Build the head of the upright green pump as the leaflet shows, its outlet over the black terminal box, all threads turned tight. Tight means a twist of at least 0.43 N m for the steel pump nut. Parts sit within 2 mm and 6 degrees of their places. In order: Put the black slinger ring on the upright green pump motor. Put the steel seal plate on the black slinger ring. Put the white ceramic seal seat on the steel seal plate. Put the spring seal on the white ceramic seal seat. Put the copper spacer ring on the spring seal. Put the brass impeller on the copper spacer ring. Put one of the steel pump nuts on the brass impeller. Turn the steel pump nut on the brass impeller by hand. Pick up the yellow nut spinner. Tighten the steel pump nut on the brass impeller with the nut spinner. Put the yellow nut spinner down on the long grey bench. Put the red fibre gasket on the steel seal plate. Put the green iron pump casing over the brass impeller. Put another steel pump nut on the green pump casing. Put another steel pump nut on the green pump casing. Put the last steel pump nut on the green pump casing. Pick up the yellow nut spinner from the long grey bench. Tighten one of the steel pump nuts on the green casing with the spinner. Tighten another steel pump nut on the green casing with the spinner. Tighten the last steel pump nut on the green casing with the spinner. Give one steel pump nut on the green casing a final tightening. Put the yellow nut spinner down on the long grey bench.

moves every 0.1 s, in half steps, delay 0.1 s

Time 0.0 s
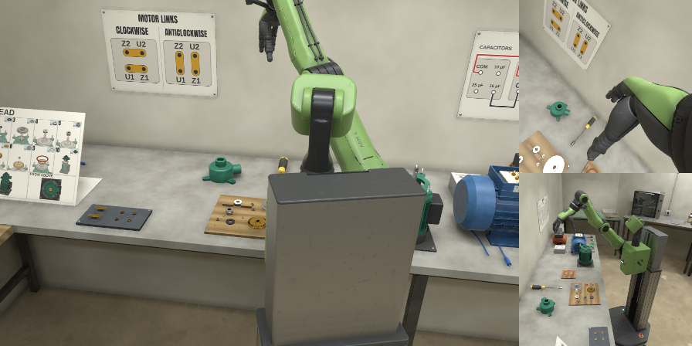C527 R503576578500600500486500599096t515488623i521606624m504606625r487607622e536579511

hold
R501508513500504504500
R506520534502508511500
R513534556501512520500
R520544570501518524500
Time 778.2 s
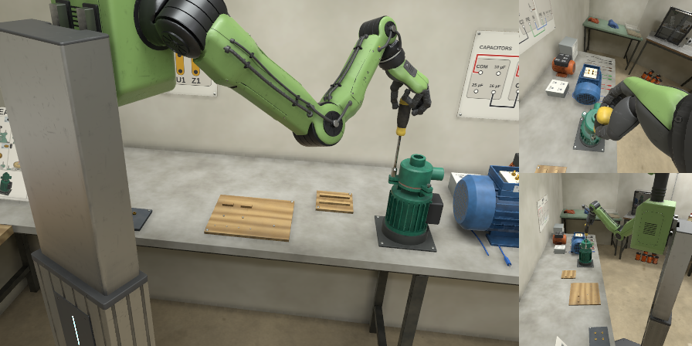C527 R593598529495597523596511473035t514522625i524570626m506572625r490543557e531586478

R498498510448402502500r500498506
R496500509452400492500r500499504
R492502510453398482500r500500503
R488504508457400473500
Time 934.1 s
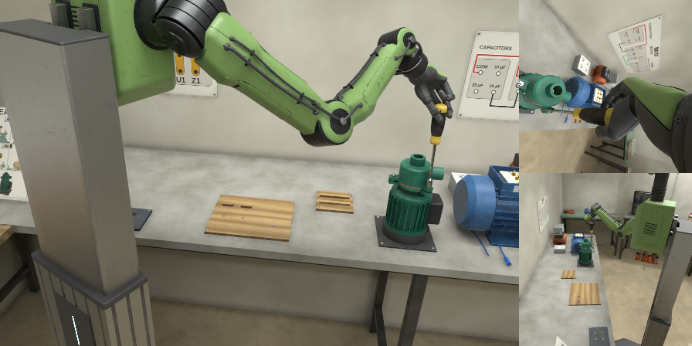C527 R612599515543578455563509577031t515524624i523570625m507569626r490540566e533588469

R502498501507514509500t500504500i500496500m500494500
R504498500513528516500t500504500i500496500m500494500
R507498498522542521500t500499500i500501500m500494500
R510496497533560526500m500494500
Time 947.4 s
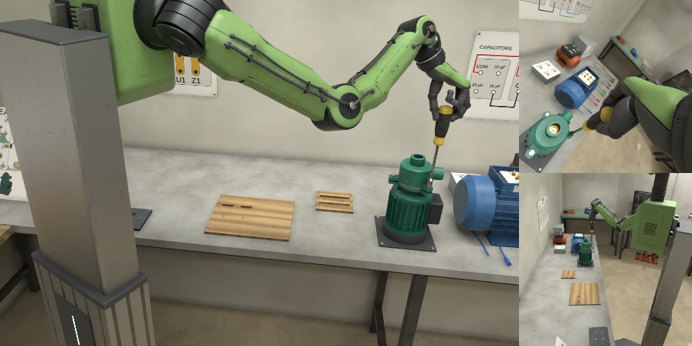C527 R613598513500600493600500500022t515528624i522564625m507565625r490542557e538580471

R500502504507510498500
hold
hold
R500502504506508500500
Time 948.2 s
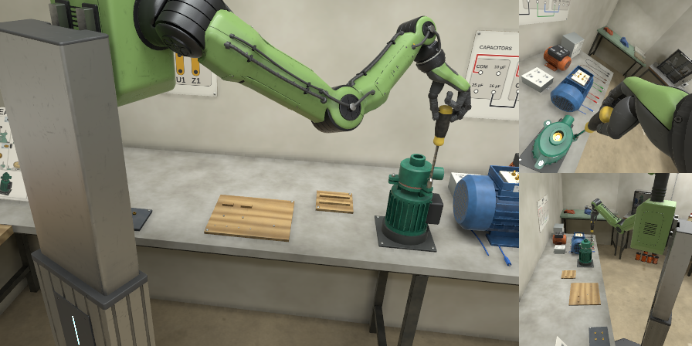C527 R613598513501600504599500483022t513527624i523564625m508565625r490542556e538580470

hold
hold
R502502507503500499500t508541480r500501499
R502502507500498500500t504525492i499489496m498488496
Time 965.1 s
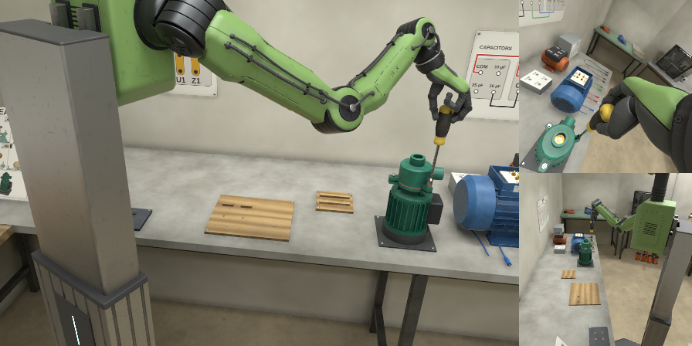C527 R613598514501600506598500480025t515528624i525568626m506567624r490543556e537581470

hold
hold
hold
R500500506t503529489i497482494m501489497
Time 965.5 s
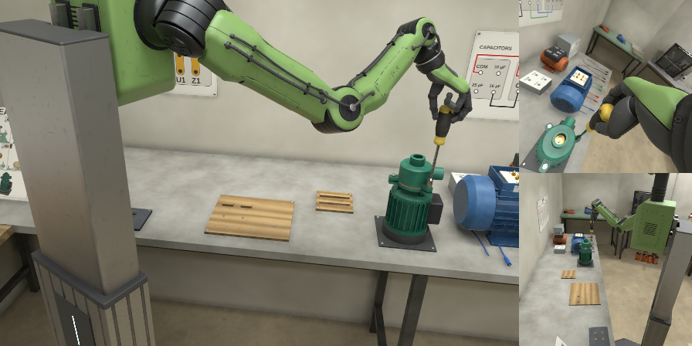C527 R613598514501600506598500480025t517528624i524568626m505567624r490543556e537581470

hold
hold
hold
R500500506500496500500t503525491i497484495m500490497
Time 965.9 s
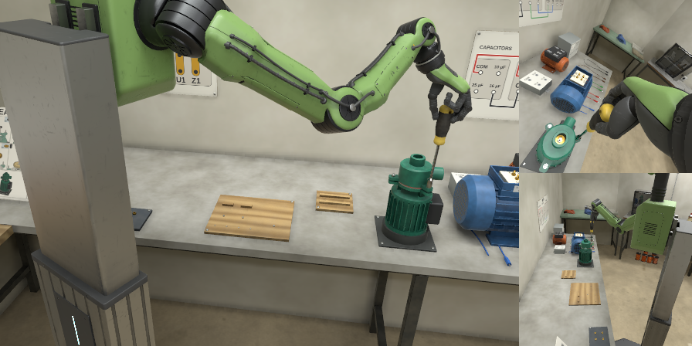C527 R613598514501600506598500480025t517528624i524568626m506567624r490543556e537581470

R500500506496492500500t501511497i499493498m500496499
R501500509490482505500t500499500i500501500m500501500
R503500510483472506500t500498500i500502500m500502500
R502498511470452506500t500497500i500503500m500503500
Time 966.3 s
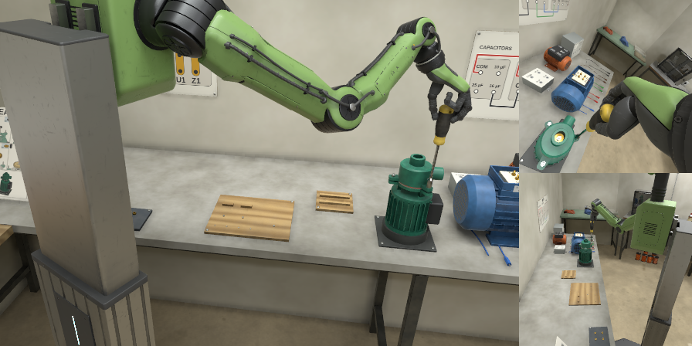C527 R613598514499600502599501486027t517527624i524569626m505567624r490543556e538580471

R498498510461436502500t500497500i500503500m500504500
R496500511456426498500
R495502509455424494500t500497500i499500500m501501500r500499502
R493502508454424485500t499498500i500499500m501499501r500499505
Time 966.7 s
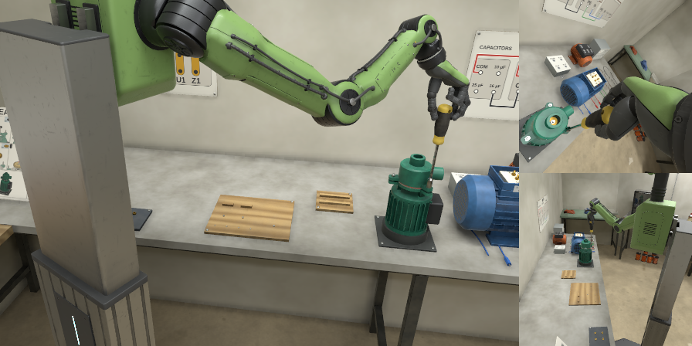C527 R613598515502597477596504527034t517523624i524573626m505572624r490543556e538579474

R490502505457426479500t499499500i500499500r500498506
R490504505462436477500t499500500r500499506
R490504503470450478500t499501500r500499505
R495504502484472485500
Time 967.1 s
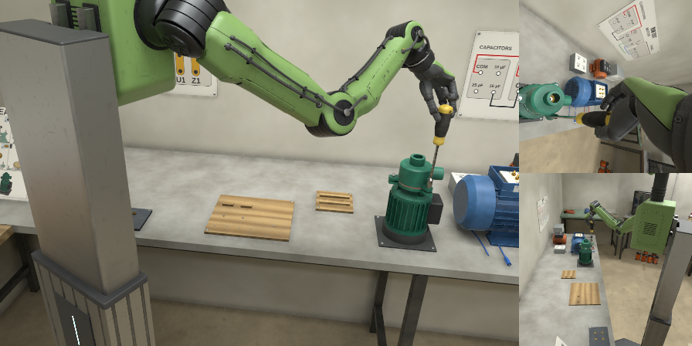C527 R612598515532584457571508570035t516521624i524572626m506571625r490541562e534585472

Rm500501500r500500502
hold
R500500500499500502500r500500501
hold
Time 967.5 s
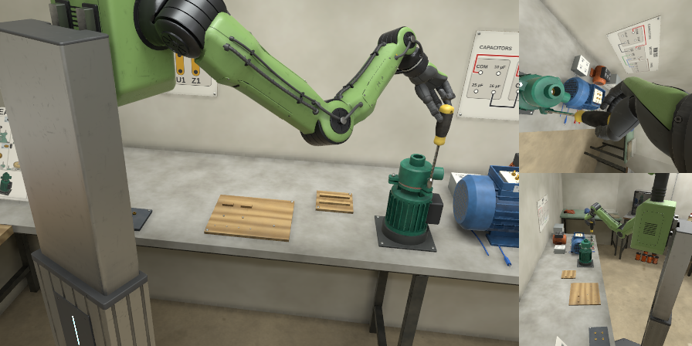C527 R612598515543578456563509577034t515522624i524572626m506571625r490540565e533587469

R498498499500500500500
hold
R500500500
Rt500504500i500495500m500496500
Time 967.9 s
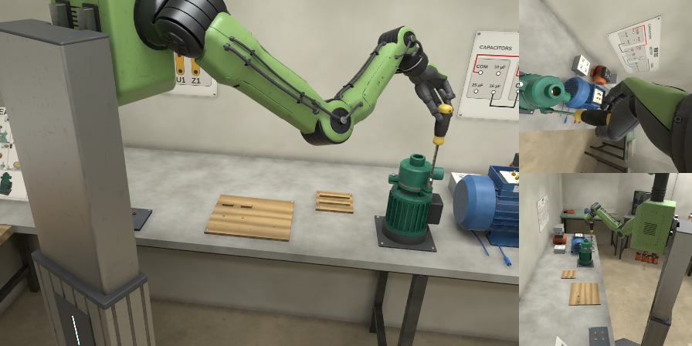C527 R612598515543578455563510577035t515522624i524572626m506572625r490540566e533587469

Rt500505500i500494500m500495500
R500500500501504503500i500493500m500495500
R500498500504508506500t500499500i499499499m500498500
R502498501507514509500t501509498i499495498m500497499r500500499
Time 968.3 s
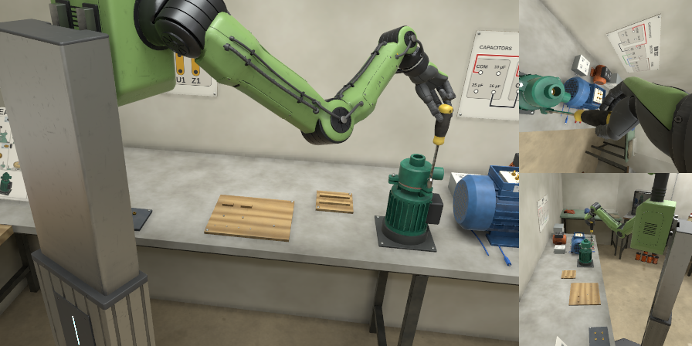C527 R612598515541579455564510576030t515523625i524568626m506568626r490540566e533587470

R506498500515528516500t501517496i499492498m500495498r500500497
R507498498522542521500t502523494i499489498m500492497
R510496497533560526500i499489497r500500497
R510496495539576526500i498488497m500491497r500500497
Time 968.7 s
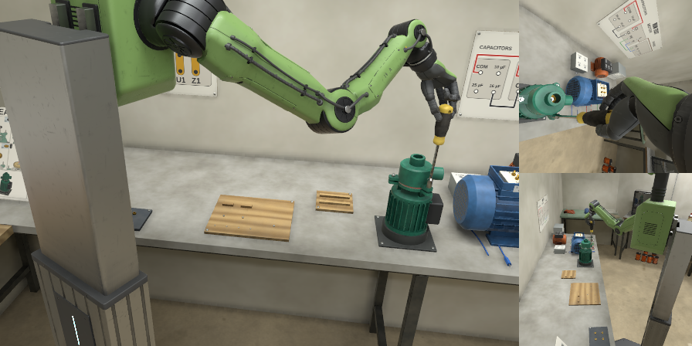C527 R612598515521589459579510561027t515525624i524568626m506567625r490540563e535582474

R509498493543586523500
R506498490544590515500r500500497
R502500490543590506500
R500500489543592499500t503516496i499493498m500496499r500501497
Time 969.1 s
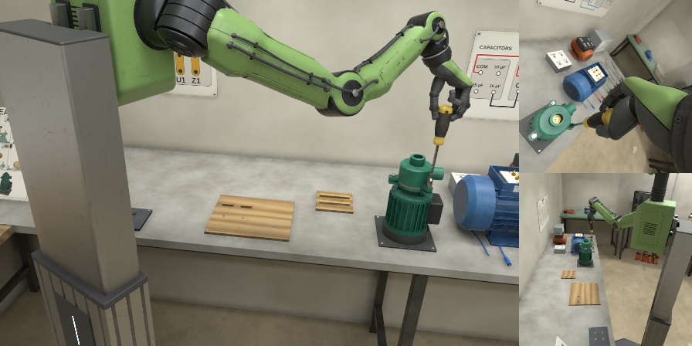C527 R613598515489598486599512507026t514525625i524566626m506566624r490540560e539574477

R499500491544590491500t503517496m500495499
R497502492546588481500t503519495i499492498m500494499r500501498
R491504495550580470500t502517496i499493498m500495499r500501498
R488506493554568461500t502519495i499492498m499493499
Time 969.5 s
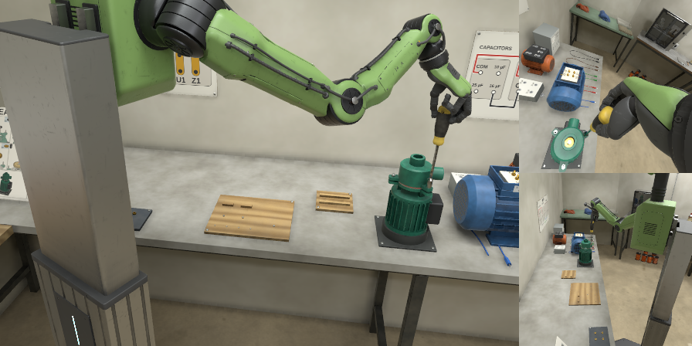C527 R613598514501597523586511450026t515525625i524566626m506567624r490542557e539577473

R490506494551546457500t503520494i499491497m499492498r500501499
R491508495543524461500t503521494
R496506500526508476500m500491498
hold
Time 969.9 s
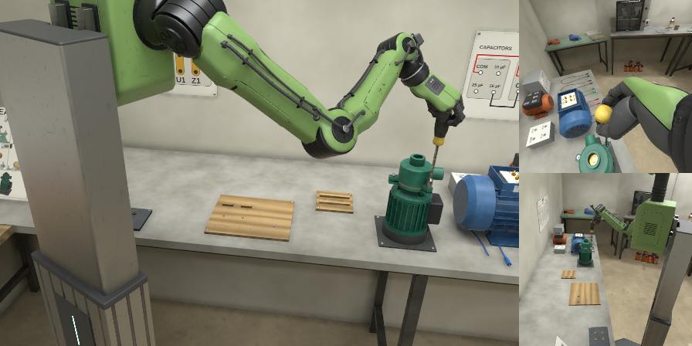C527 R612598513536580548571509430026t515526624i524566625m506567624r490543556e533589458

R502502507503500497500
hold
hold
R501502503499500504500t502516496i499493498m500493498
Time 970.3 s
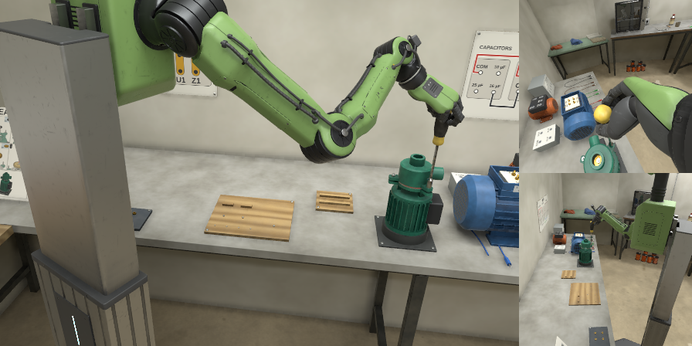C527 R612598513538578549571509430026t515526624i524566625m506567624r490543556e532590456

R501500503495500509500t501505499i499498500m500498500
R504500506487496517500t500499500i500501500m500501500
R507498509478490524500t500498500i500502500m500502500
R509498510464474533500t500497500i500503500m500503500
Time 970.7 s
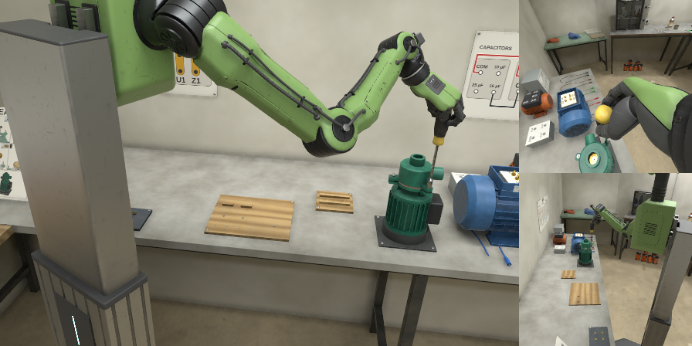C527 R612598514528586542572511431030t515523625i524567626m506569624r490543556e534587462

R510496508455456539500i500503500m500503500
R510494508450432536500
R507496509448414529500i500502500m500500501r500499504
R503496510449402517500r500499505
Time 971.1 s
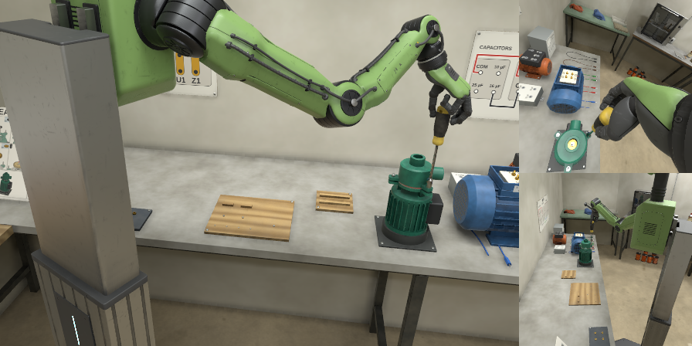C527 R613598514495598517590512458034t514521625i524570626m506571625r490543556e538578472

R500498511452398507500t500501500i499501500r500499505
R496500511452398497500r500499505
R493502512451398488500r500499505
R490504509450400479500m500501500r500499504
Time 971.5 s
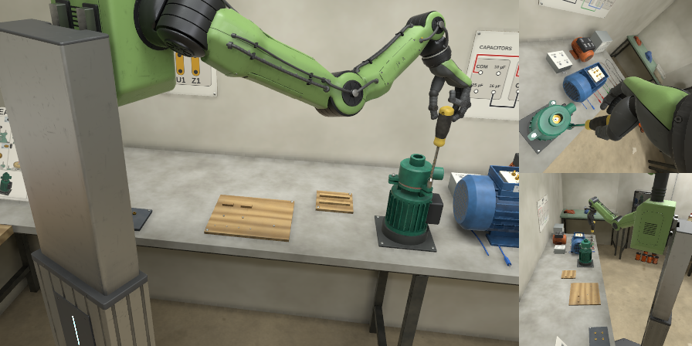C527 R613598515495597476596511524034t515522625i524571626m506571626r490541563e539574477

R487504506451406471500
R486504503461424468500
R489504502472446472500
R496502500485472484500
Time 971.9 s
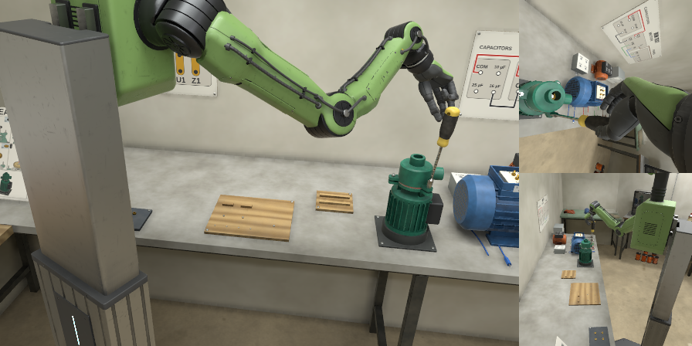C527 R612598515535582456568510572034t515522625i523571626m506572626r490540566e534584472

hold
hold
R499500502500500500500
hold
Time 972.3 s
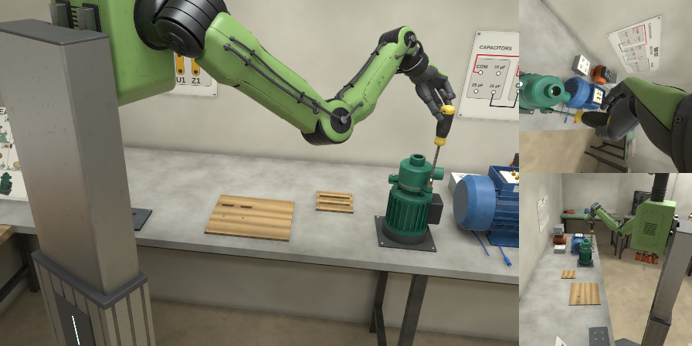C527 R612598515543578455563510577034t515522625i523571626m506572626r490540566e533587469

hold
hold
hold
R500502500
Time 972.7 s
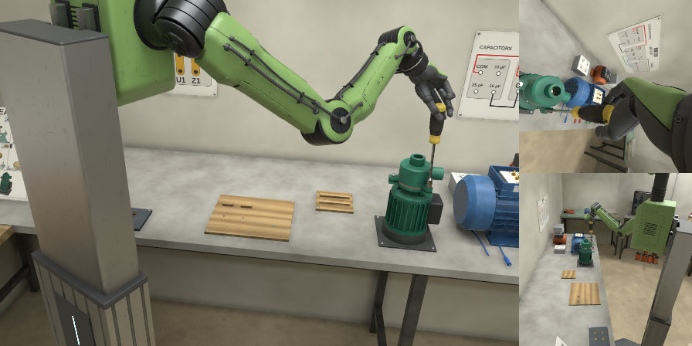C527 R612598515543578455563510577034t515522625i523571626m506572626r490540566e533587469

R501502498
R499500497
hold
hold
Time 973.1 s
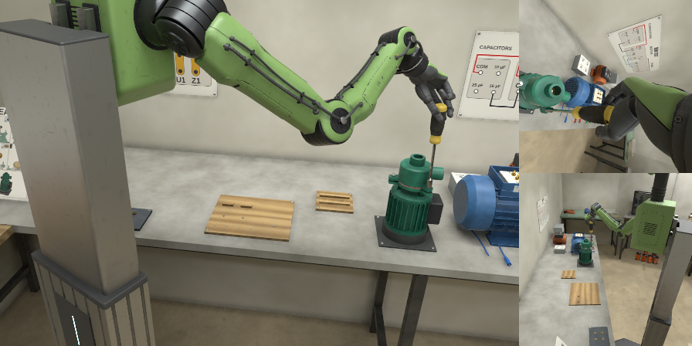C527 R612598515543578455563510577034t515522625i523571626m506572626r490540566e533587469

hold
R500500500502502501500t500506500i500494500m500495500
R500500500501504503500
R503498499504508506500t500506500i500494500m500494500
